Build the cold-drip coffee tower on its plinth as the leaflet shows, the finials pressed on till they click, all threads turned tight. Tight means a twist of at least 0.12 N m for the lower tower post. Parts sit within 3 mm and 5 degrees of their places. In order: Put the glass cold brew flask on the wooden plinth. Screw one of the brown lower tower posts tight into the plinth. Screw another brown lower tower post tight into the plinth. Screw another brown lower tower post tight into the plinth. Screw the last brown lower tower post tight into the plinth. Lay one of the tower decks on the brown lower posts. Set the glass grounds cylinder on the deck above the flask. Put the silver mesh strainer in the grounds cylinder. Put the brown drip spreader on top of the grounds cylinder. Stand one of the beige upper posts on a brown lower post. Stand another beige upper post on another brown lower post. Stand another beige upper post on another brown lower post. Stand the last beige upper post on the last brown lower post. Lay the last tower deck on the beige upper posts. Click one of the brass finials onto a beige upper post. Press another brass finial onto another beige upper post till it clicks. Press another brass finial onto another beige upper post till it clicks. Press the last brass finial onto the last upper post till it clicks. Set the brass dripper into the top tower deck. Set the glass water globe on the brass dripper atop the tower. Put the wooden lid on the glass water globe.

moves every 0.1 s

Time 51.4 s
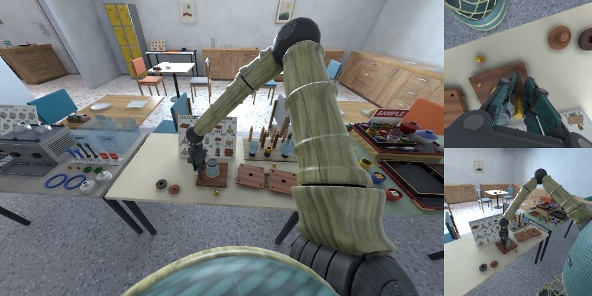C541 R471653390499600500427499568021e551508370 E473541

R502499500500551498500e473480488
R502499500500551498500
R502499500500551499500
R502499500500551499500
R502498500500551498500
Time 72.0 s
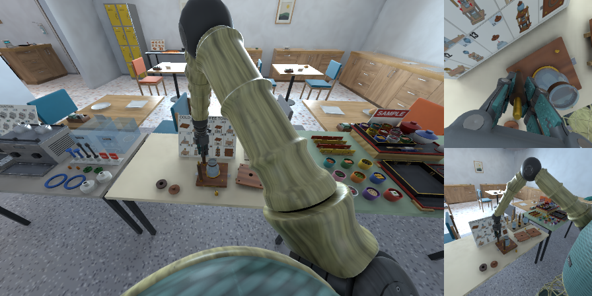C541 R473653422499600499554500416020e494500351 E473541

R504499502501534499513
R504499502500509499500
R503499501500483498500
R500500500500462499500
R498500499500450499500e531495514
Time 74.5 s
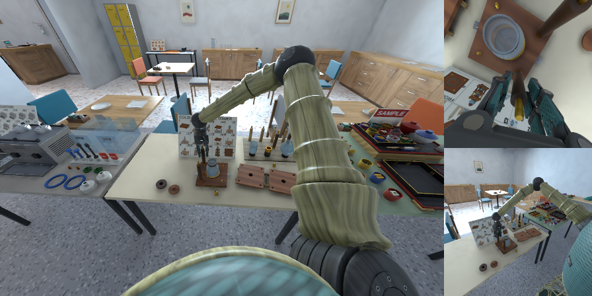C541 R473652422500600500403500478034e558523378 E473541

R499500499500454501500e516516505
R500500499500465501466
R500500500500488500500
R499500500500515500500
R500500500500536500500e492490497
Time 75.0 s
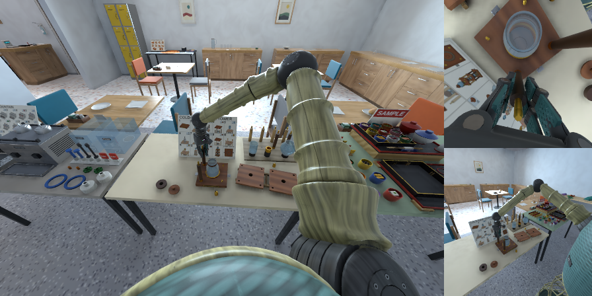C541 R473653423499600500410499457021e562527379 E473541

R500500500500547500500
R500500500500553500500e483483494
R500500500500556499500
R500500500500556499500e478482493
R501500500500556499500
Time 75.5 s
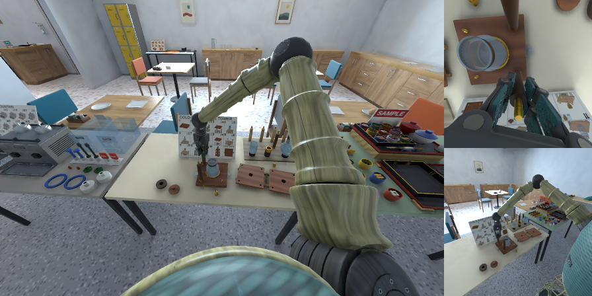C541 R473652422499600500415499553021e554519376 E473541

R501499500500557500500
R501499500500556499500
R502499500500556499500
R502499500500556499500e469483488
R502499500499556499500
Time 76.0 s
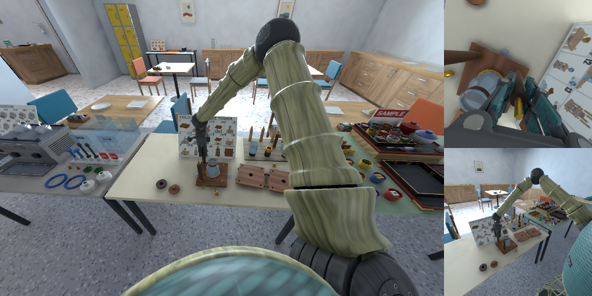C541 R473652422499600501503499600021e539508371 E473541

R502499500499556499500
R502499500500556499500
R502499500500557499500
R502499501500557499500
R502498501500556499500
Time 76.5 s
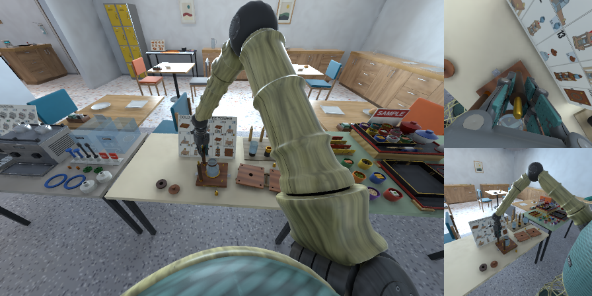C541 R473653422499600500588501547021e521502364 E473541

R503498501500556499500
R503498501500556498500e463495484
R503498501500556498500
R503498501500556499500
R503498501501556499500
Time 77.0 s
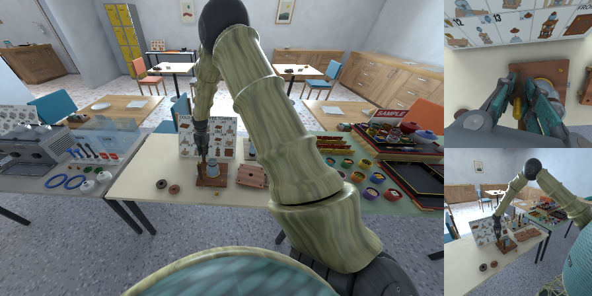C541 R473653422499600499590501456021e504500356 E473541

R503498501501555498500
R503498501500548498500
R503497502500538499500
R504497502501524499500
hold
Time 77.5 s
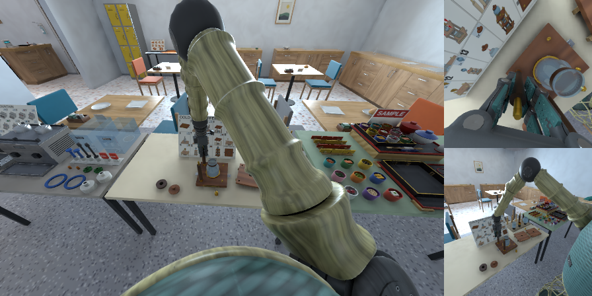C541 R473653422499600499532500405021e490501349 E473541

hold
R501500500500500500500
hold
hold
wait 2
R500500500500500500500
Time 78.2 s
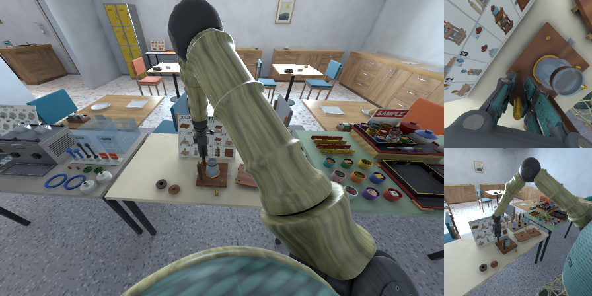C541 R472653422499600499531500405021e489502349 E473541

hold
hold
hold
R500500500500500500500
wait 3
R502499501501486499513
R503498501501471498500
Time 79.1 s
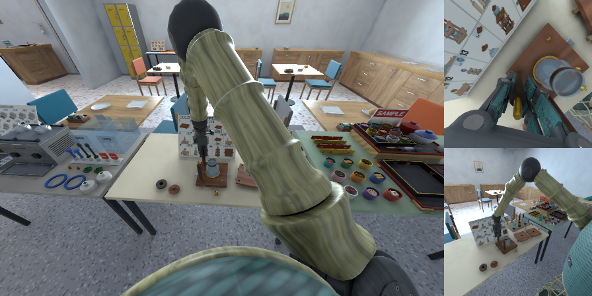C541 R473653422499600500538500407027e489501349 E473541

R502498501500458499500
R500499500499450500500
R500500500500445500500
R499500499500444500500
R499500499500444500500
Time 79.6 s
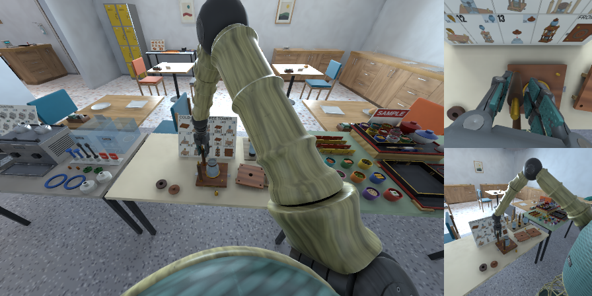C541 R473653423500600500593500464034e504500356 E473541

R499500499500444499500
R500500499500444499500
R499500499500445500500
R499500499499444500500e540509518
R500500499499444500500
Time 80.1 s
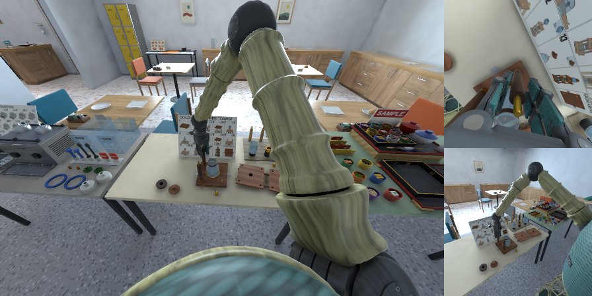C541 R473653422501600500570500571034e523503365 E473541

R500500500500445500500
R499500500500445500500
R499500499500444500500
R500500499500444500500
R500500500500444500500
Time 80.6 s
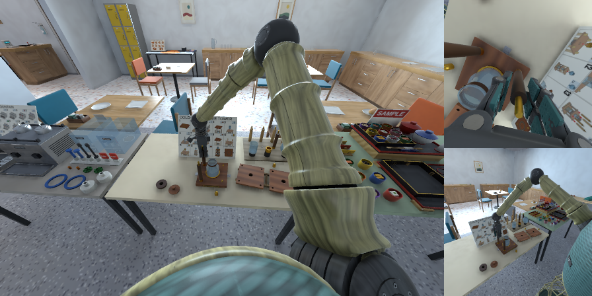C541 R473653422500600500474500597034e540510371 E473541

R499500499500444500500e532520512
R499500499500444500500
R500500500500445501500
R499500499500445501500
R499500499500444500500
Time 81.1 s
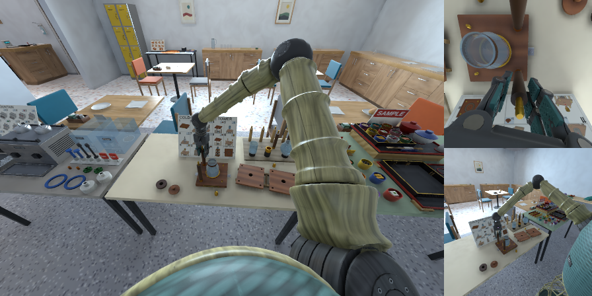C541 R473653422500600500404500527034e555520377 E473541

R499500499500444500500e520520507
R499500500500447500500
R500500500501455500500
R500500500501467500466e510511503
R499499499500491500500
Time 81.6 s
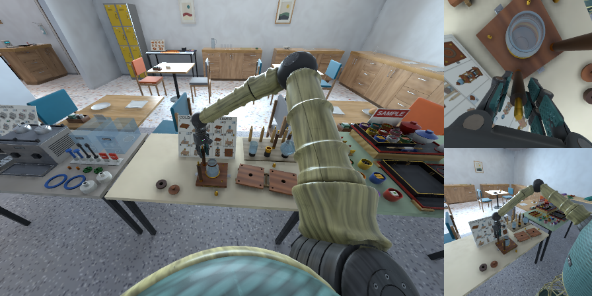C541 R473653422500600500415500447034e563528379 E473541

R500500499500517500500
R500500499500537500500
R500500499500548500500
R500500499499554500500e484485495
R500500500499556500500
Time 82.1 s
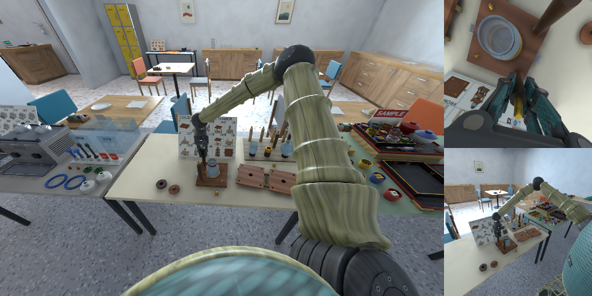C541 R473653423499600500400499506021e558522378 E473541

R500500500500556500500
R500499500500557499500e477481492
R500499500500556499500
R501499500500556499500
R501499500500556499500
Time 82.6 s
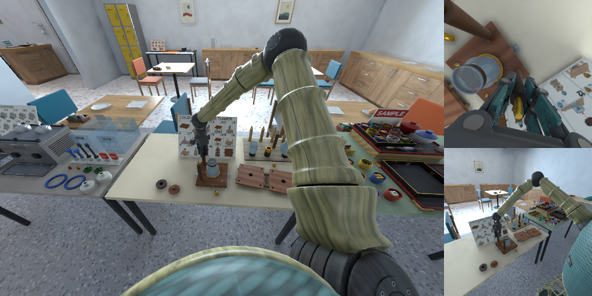C541 R473653422499600500455499589021e545513373 E473541

R501499500500556499500
R501499500500556499500
R501499500500556500500e468486487
R501499500500556499500
R502499500500556499500
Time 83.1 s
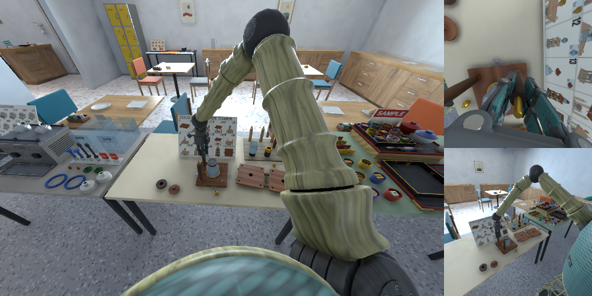C541 R473653422499600500546500589021e528504367 E473541

R502498501500556499500
R502498501500556499500
R502498501500556499500
R502498501500556499500
R502498501501556498500e463496483
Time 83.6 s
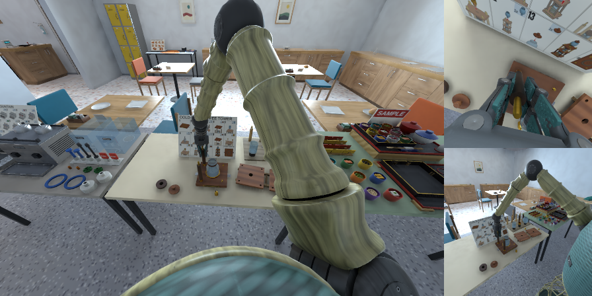C541 R473653422499600499600501495021e510500359 E473541

R502498501501556498500
R503498501500556499500
R503498501500556499500
R503497501501547499500
R503497501501536498513
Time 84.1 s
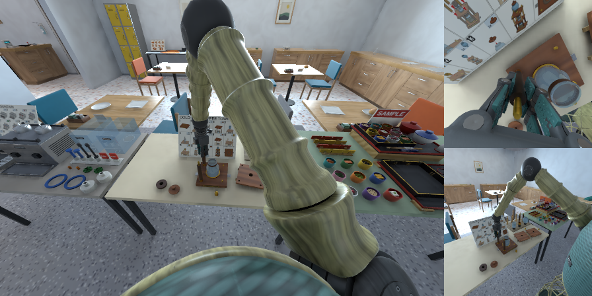C541 R473653422499600499549500413021e494501351 E473541

R503497502500511498500
R503498501500485499500
R500500499500464499500
R499501499500452499500
R498500499500447500500
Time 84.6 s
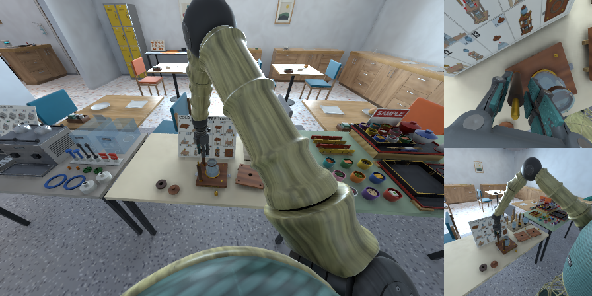C541 R473653422500600500567500426034e497500353 E473541

R499500500500444500500
R500500500500444500500
R500500499500445500500
R499500499500445500500
R499500499500446500500e536507516
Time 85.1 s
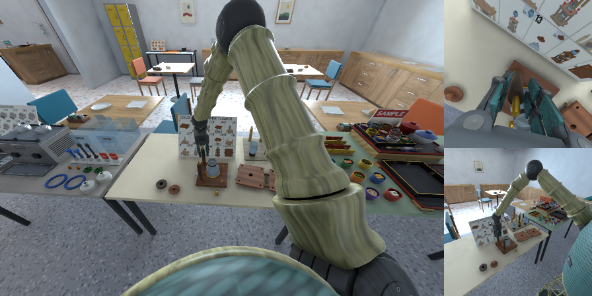C541 R473653422500600500595500530034e515501361 E473541

R500500499500446499500
R500500500500445500500
R499500500500445500500
R499500499500445500500
R499500499500446500500
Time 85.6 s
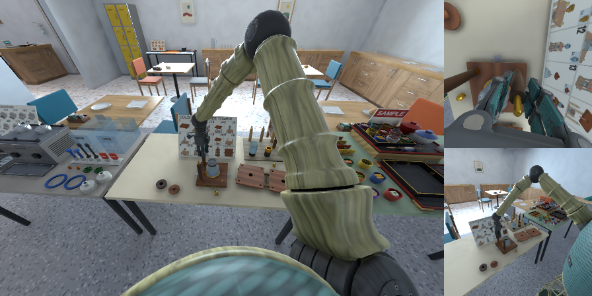C541 R473653422500600500524500597034e533506369 E473541

R500500499500446500500e534517513
R500500499500446500500
R500500500500445500500
R499500500500445500500
R499500499500445500500
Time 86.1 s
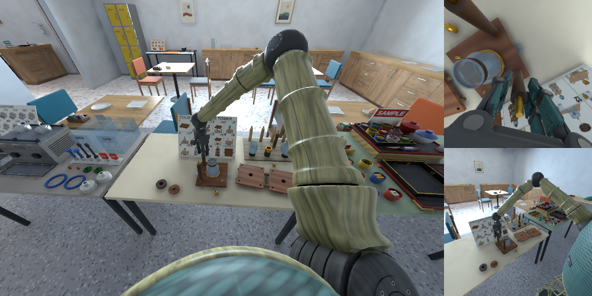C541 R473652423500600500430500571034e549515375 E473541

R500500499500445500500e525520509
R500500499500445500500
R500500500500446500500
R499500499500446500500e519518506
R499500499500453501500
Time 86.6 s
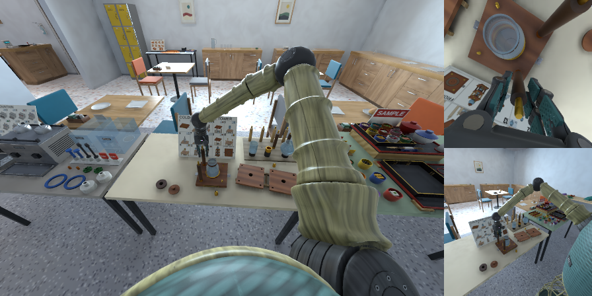C541 R473653422500600500401500487034e560525378 E473541

R500500500500464501500
R500500500501479500500
R499500499501492500500
hold
hold
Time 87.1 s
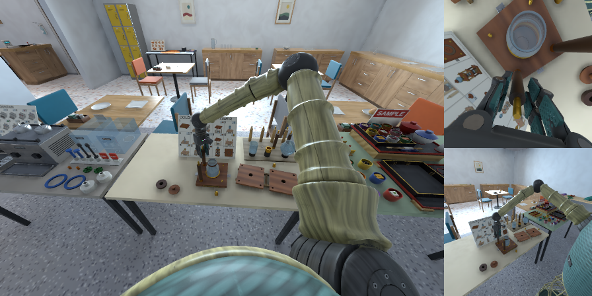C541 R473653422500600501417500444034e563528379 E473541

hold
hold
hold
R500500500
hold
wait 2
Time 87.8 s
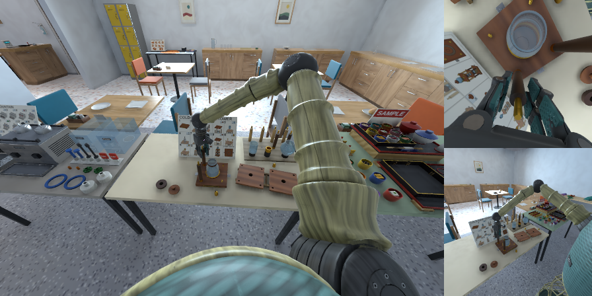C541 R473653423499600500417500445034e563528379 E473541

R500499499500512500466
R500499499499525500500e495494498
R500499500499537500500
R500500500500545500500e487487496
R500500500500550499500
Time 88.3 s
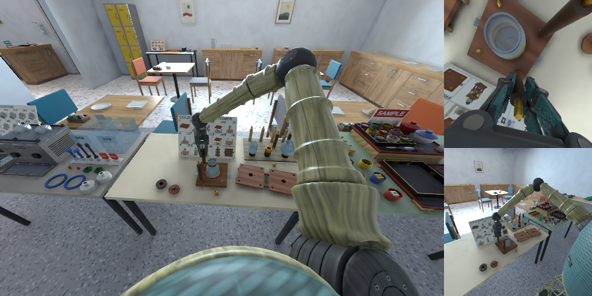C541 R473653422499600500400499492021e560524378 E473541

R500500500500551500500
R501499500500551500500e482483493
R501499500500551499500
R501499500500551499500
R501499500500551499500e475483492
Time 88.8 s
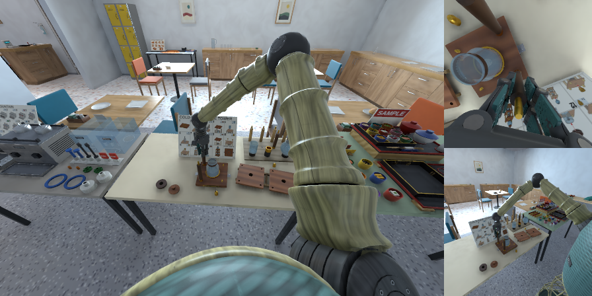C541 R473653422499600500429499570021e549515374 E473541

R501499500500551499500
R501499500500551499500
R502499500500551499500
R502499500500551499500
R502499500500551499500
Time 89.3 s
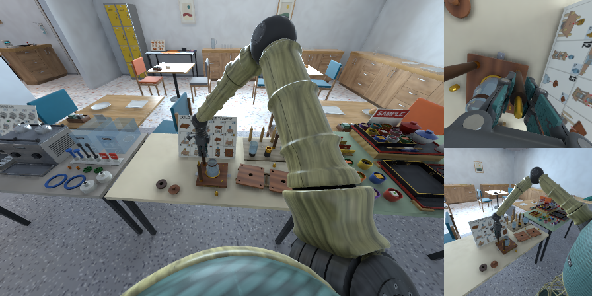C541 R473653422499600500525500597021e535507369 E473541

R502499500500551499500e470488487
R502499500500550499500
R502498501500549499500
R502498501500539499500
R502498501500527499500
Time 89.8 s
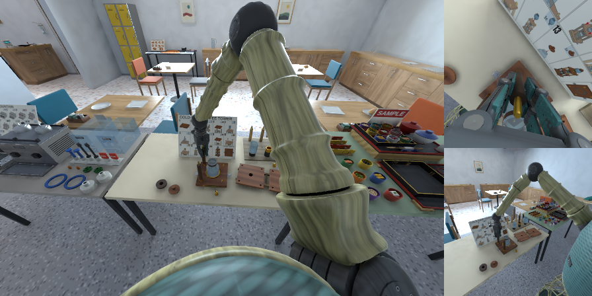C541 R473653422499600500590501543021e521502363 E473541

R502498501500522499500
R502498501500521499500
R502498501501521498500
R502498501501521498500
R502498501500520499500
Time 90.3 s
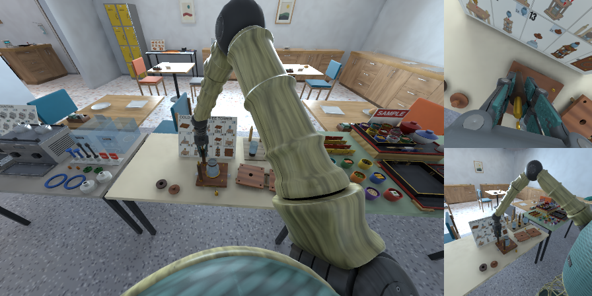C541 R473653422500600500600500508021e512501360 E473541

R503498501500520499500
R503498501501521499500
R503498501501521499500
R503498501500521499500
R503498501500520499500
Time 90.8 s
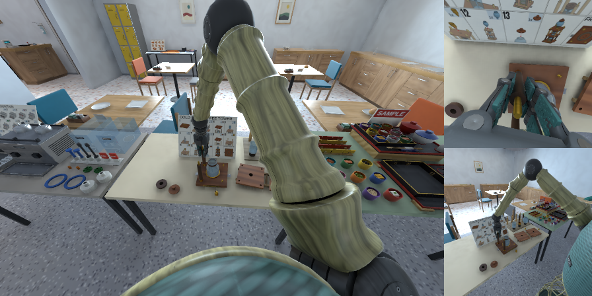C541 R473653422499600499594500465020e506500357 E473541

R503498501501515499500
R500499500500496500500
hold
R501500500
hold
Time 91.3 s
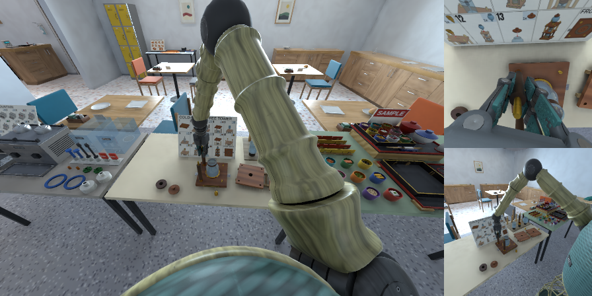C541 R472653422499600499592501461020e505500357 E473541

hold
R501500500500502500500
R501499500500507500500
R501499500500512499500
R501499500500515499500
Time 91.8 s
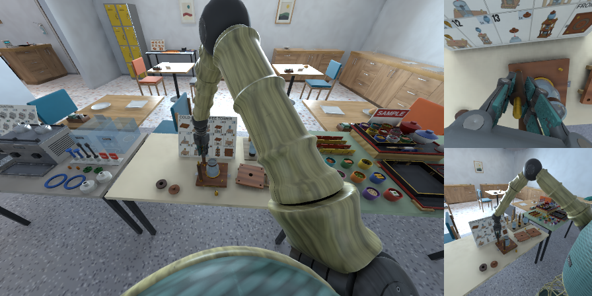C541 R472653422499600499588501452021e503500356 E473541

R501499500500517500500
R501499500500517500500
R501499500500514499500
R501500500500510499500
R501500500500506499500
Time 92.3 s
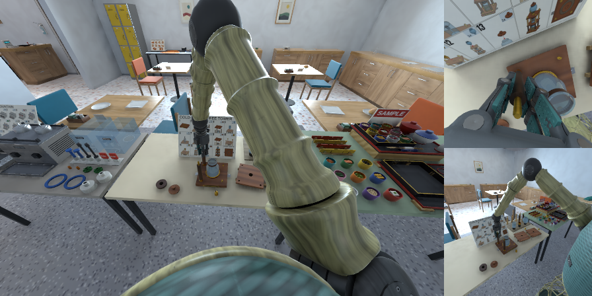C541 R473653422499600499573500432021e499500354 E473541

hold
hold
R500500500500500500500
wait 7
R500500500500500500517
hold
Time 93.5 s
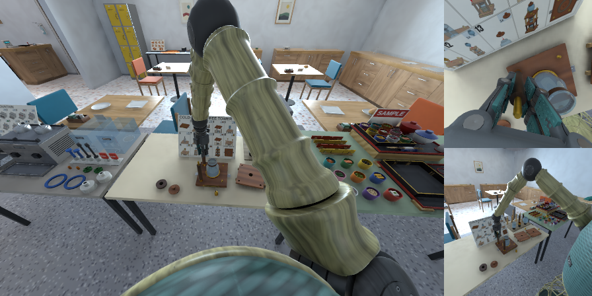C541 R472653422499600499572500430026e498500354 E473541

hold
hold
hold
hold
R500489500
R501477500
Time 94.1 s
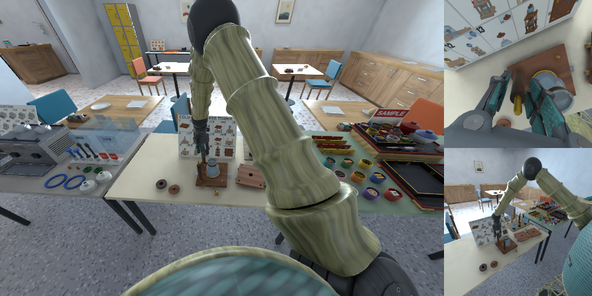C541 R472650422499600499572500430038e498499353 E473541

R501462499
R500454499
R502458501
R508467503
R525476509500495500500
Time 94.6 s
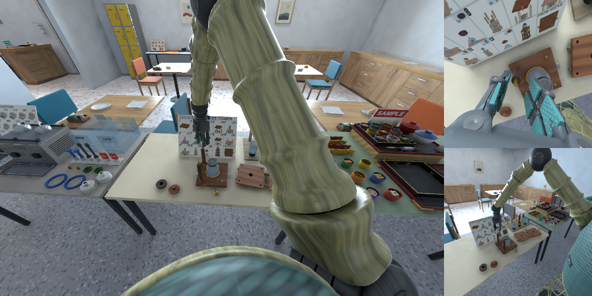C541 R475630423499600499572500431038e502487345 E473541

R542480515500490500512
R554485519500484500500
R559489522500480499500
R561492522500478499500
R562494522500478499500e559501515
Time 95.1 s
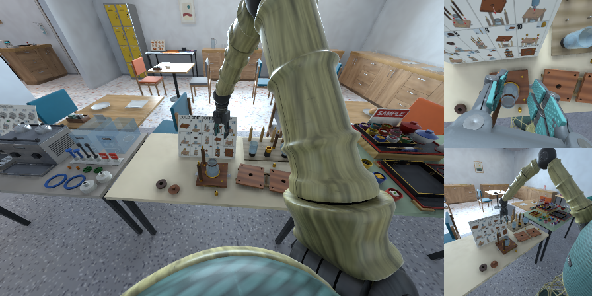C541 R505623434499600499591500459050e527483349 E473541

R562496522500478499500
R563497522500478499500
R562498522500478499500
R560498522500478500500
R561499522501478500500
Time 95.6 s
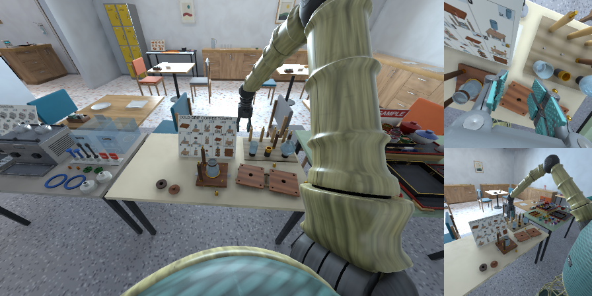C541 R539622446499600499600501500050e558487356 E473541

R563500522501478499500
R562502522500478499500
R561502523500478499500e551523505
R560503522501478499500
R561505522501478500500
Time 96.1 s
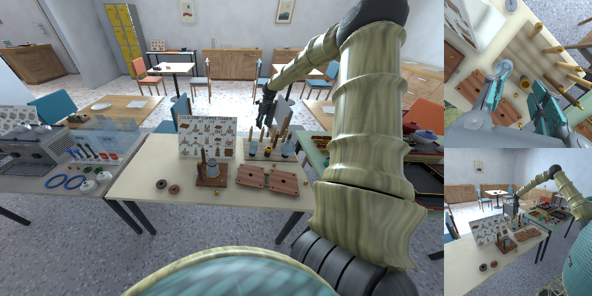C541 R573624457500600500592500540050e585499358 E473541

R560507521501478500500
R560508521501478499500
R554511520501480499500
R546515517500483499500
R530516511500489499500
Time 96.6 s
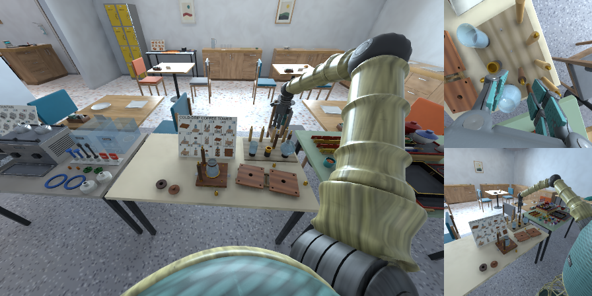C541 R602630467499600499571501570050e604516360 E473541

R516515505
R504507501
hold
R496496499
R496497498
